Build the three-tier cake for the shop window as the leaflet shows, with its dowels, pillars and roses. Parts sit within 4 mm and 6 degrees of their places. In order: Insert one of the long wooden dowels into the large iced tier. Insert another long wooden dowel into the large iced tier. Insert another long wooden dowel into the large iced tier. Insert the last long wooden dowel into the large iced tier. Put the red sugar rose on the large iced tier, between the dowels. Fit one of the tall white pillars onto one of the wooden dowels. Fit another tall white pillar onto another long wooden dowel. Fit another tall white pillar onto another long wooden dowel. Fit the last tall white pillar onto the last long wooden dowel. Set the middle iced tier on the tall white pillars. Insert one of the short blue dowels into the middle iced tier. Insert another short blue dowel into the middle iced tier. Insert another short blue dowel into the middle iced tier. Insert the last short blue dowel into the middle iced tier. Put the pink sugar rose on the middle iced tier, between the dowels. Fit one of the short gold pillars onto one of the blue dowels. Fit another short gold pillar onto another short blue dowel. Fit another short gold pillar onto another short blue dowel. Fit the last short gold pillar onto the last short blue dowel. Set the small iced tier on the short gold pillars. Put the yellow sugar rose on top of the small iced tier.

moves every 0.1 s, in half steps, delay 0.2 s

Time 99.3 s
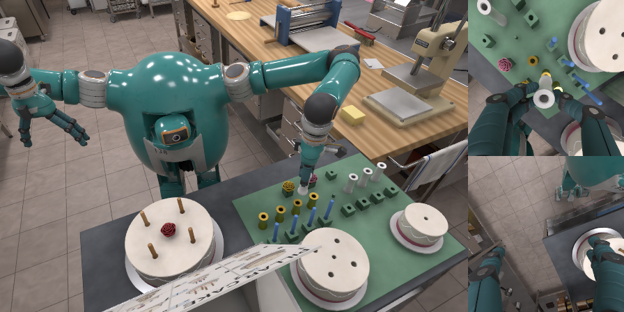C545 R377623388499600500600501508126t500425646i512574647m488574647e314590418 L543649375501600500468501405017t500517646i512481647m488485647e577600443

L404472455500518500500
L404472455500518500500e453492408
L402472455499520502500e446488414
L401474456499520502500
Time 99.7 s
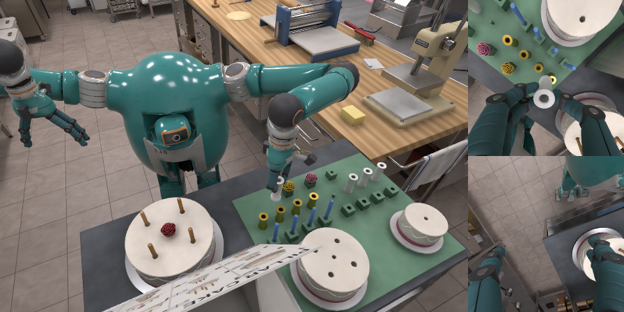C545 R377623387499600500600501508126t500425646i512574647m488574647e314590418 L519642364501600500453500412017t500517646i512481647m488485647e568600418

L403474457500518500500
L406476456500518500500
L404478455500518500500e423484435
L402478455499518502500e416468447
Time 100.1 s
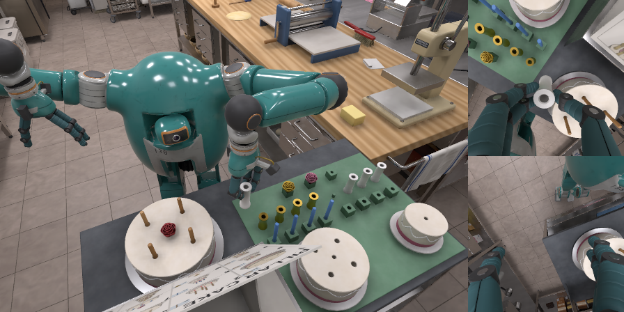C545 R377623388499600500600501508126t500425646i512574647m488574647e314590418 L498636354500600501441501419017t500517646i512481647m488485647e553598400

L401478456497516501500e411468454
L401478456497516501500e406480454
L404490455500516500500e402492455
L403494453498514499500
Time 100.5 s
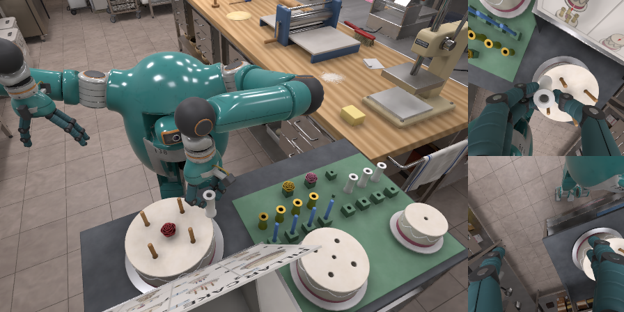C545 R377623388499600500600501508126t500425646i512574647m488574647e314590418 L476632345500600501431500428017t500517646i512481647m488485647e533593388

L402494455498512499500
L407500459497512501500
L414504462497510501500
L438514471497506501500
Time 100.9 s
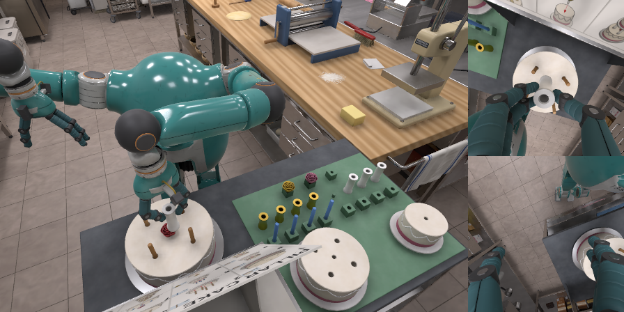C545 R377623388499600500600501508126t500425646i512574647m488574647e314591418 L454631335500600501424501435017t500517646i512481647m488485647e509592381

L464522483498504499500
L486516492
L497506497
L500500500499500502500
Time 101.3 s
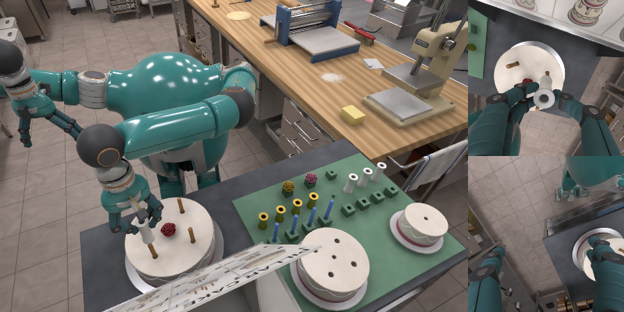C545 R377623387499600500600501508126t500425646i512574647m488574647e314591418 L445634330501600500422501438017t500517646i512481647m488485647e497594380

hold
L500500500500500500500
L495508496501500496500
L491514494503500493500
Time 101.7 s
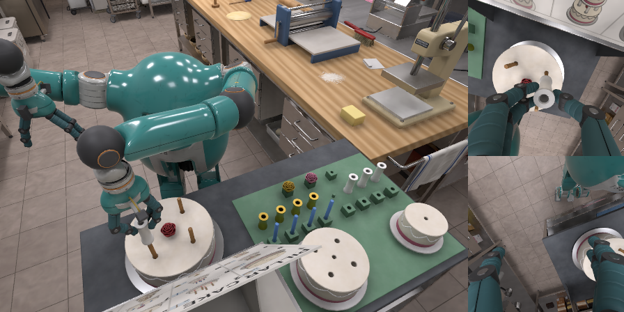C545 R377623388499600500600501508126t500425646i512574647m488574647e314591418 L445634330500600500422500438017t500517646i512481647m488485647e498594380

L493520497
L498522499
L502520501
L502518501
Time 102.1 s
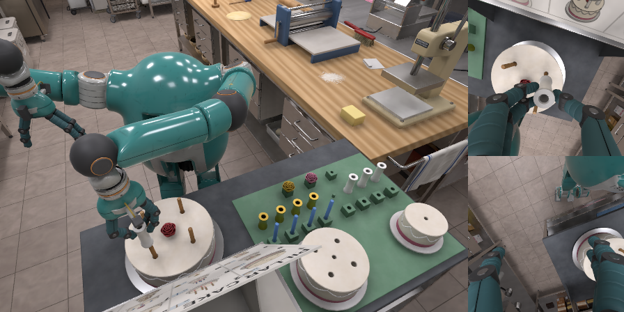C545 R377623388499600500600501508126t500425646i512574647m488574647e314591418 L443638330503600502422504438017t500517646i512481647m488485647e494596379

L500528500
L498538499
L500540500
L500540500
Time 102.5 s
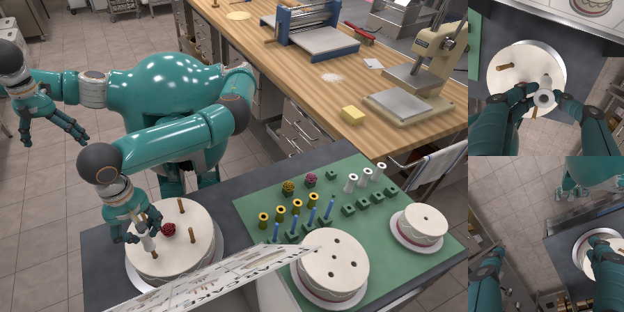C545 R377623388499600500600501508126t500425646i512574647m488574647e314591418 L444645330503600502422504438017t500517646i512481647m488485647e496599378

L500540500
L499538502
L500530500
L500518500
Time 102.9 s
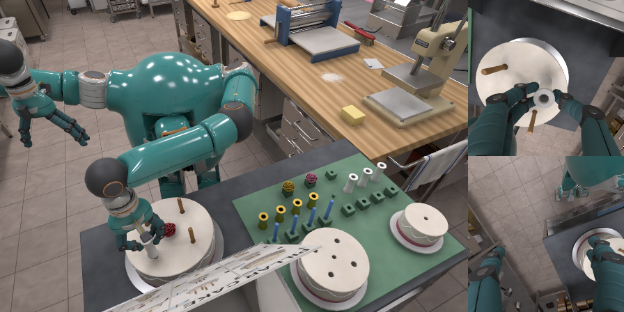C545 R377623388499600500600501508126t500425646i512574647m488574647e314591418 L444652330503600501422504438017t500517646i512481647m488485647e497602378

hold
L500502500
hold
hold
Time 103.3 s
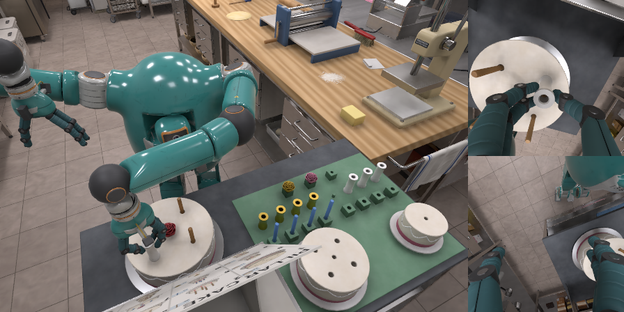C545 R377623388499600500600501508126t500425646i512574647m488574647e314591418 L444655330503600501422504438017t500517646i512481646m488485647e498605377

Lt500494498i500505499m500504499
L500498500t500501500i500501500m500501500
L500490500t500502500i500499500m500499500
L500478500t500502500i500497500m500497500
L502462501t500503500i500496500m500496500
L507452503500498500500t500508500i500492500m500491500
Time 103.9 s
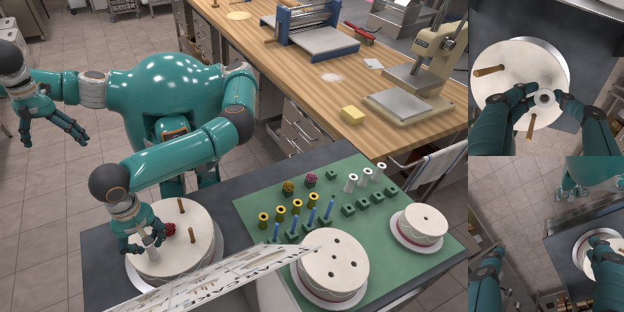C545 R377623387499600500600501508126t500425646i512574647m488574647e314591418 L444654330503600502422504438020t500519646i512480647m488484647e498604377

L528456511500496500500t500510500i500491500m500489500
L549468522500494500500i500495500
L573482533500492500500
L591492541500490500500
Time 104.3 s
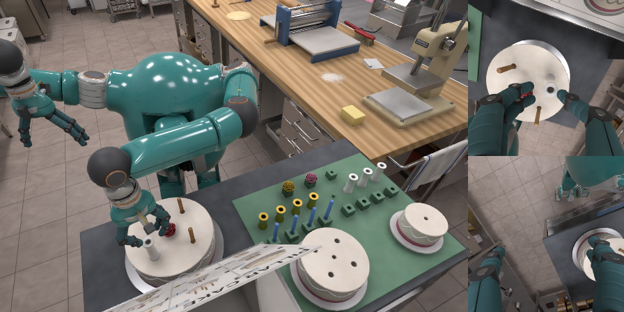C545 R377623388499600500600500508126t500425646i512574647m488574647e314591418 L448645332503600501423503436037t500528646i512472647m488474647e500600378

L599502544502488501500
L598506545502486501500
L598510545502486501500
L600510546502484501500
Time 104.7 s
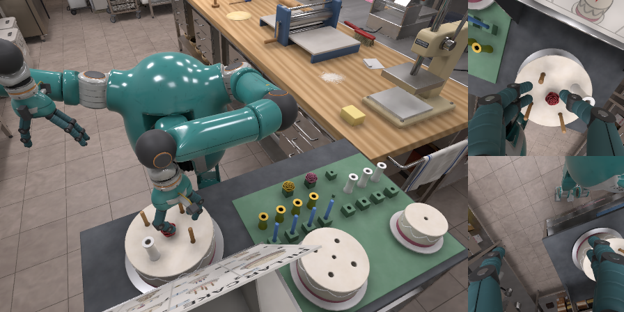C545 R377623388500600500600500508126t500425646i512574647m488574647e314591418 L468644340503600501429503430042t500530646i512471647m488471647e523598382

L598512545502484501500
L599512544500484500500
L597512543500484500500
L598512545502482501500
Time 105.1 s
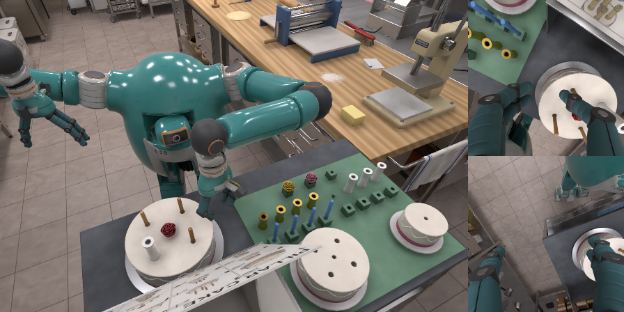C545 R377623388500600500600500508126t500425646i512574647m488574647e314591418 L489646351502600501437502422042t500530646i512471647m488471647e545599393

L598514545502482501500e568498579
L599514544500484500500
L599514544500484500500
L598516545501482498500
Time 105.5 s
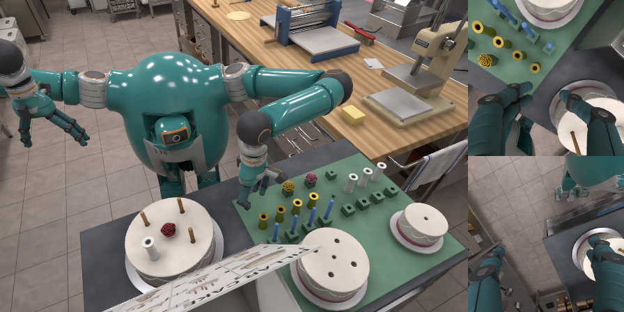C545 R377623388500600500600500508126t500425646i512574647m488574647e314591418 L514649361501600501450501414042t500530646i512471647m488471647e566600414

L598516545501482498500
L599516544500484500500
L599516544500484500500
L598516545500482500500
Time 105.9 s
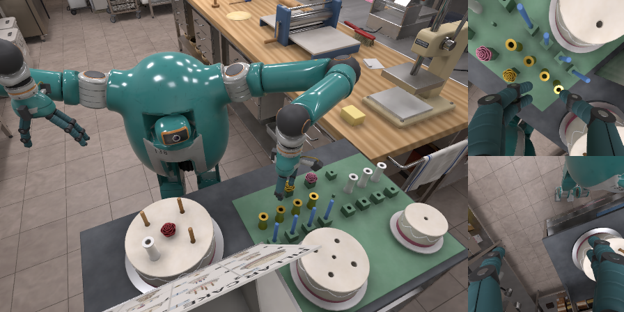C545 R377623387500600500600500508126t500425646i512574647m488574647e314591418 L536653371501600501461501408042t500530646i512471647m488471647e575600434

L598516545500484500500
L597518543500484500500
L597520543500484500500
L597520543500486500500
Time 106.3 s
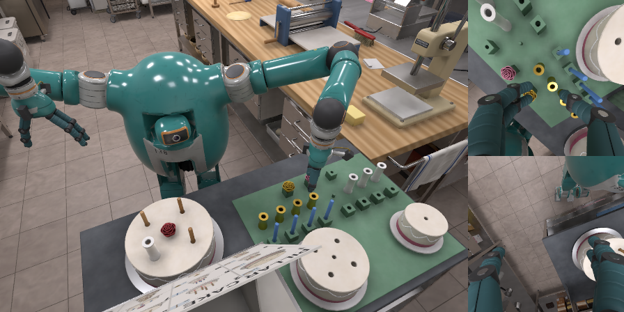C545 R377623388500600500600500508126t500425646i512574647m488574647e314591418 L555656380501600501472501404042t500530646i512471647m488471647e578599449

L598520545500488500500
L594522544500488500500
L591526543501488498500
L582528537501492498500e497502525
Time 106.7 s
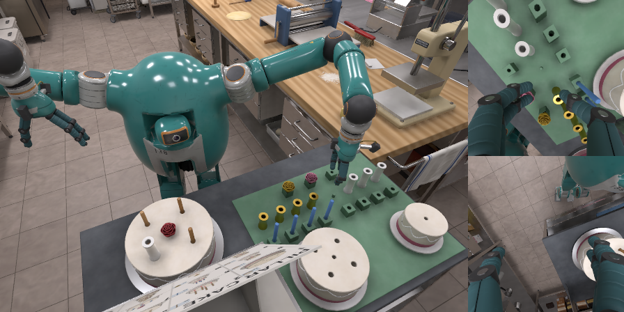C545 R377623388499600500600500508126t500425646i512574647m488574647e314591418 L579662391500600500484500401042t500530646i512471647m488471647e577596465

L559530525500494500500
L531530514
L512518507
hold
